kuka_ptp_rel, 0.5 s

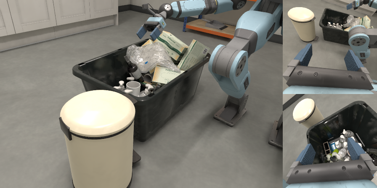R joints -33 3 40 109 64 -42 140, 287 -572 479, 81 -6 -58, -20 -96 -19, 94. L joints 5 29 -36 106 83 -53 115, 424 70 557, 5 -91 -40, -100 -6 3, 94. Torso joints 80. Camera 1148 73 805, -68 -51 -53, -63 78 5

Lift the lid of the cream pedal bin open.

R: PTP_REL {A1 -0.14, A2 0.01, A3 0.21, A4 0.75, A5 -0.42, A6 -0.44, A7 0.77}
L: PTP_REL {A1 0.15, A2 0.23, A3 0.08, A4 0.63, A5 -0.13, A6 -0.14, A7 0.74}
SET_torso({t1 -18.7})
